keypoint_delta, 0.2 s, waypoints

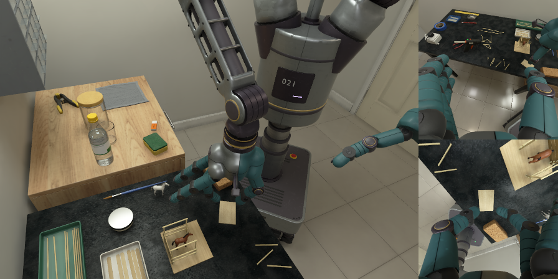R 97 667 488, -1 100 1, -100 -1 7, 46, tips 0 -39 232, 37 164 207, 0 36 234, -37 164 206. L 450 467 382, -63 57 -52, -64 0 77, 202, tips 0 120 232, 37 -117 234, 0 -117 234, -37 -117 234. Camera 753, 4 66 75, 100 -6 0

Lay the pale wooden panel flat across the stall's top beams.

R500520501505499497496500499t500500500i500500500m500500500r500500500 L500500500500500500499499500
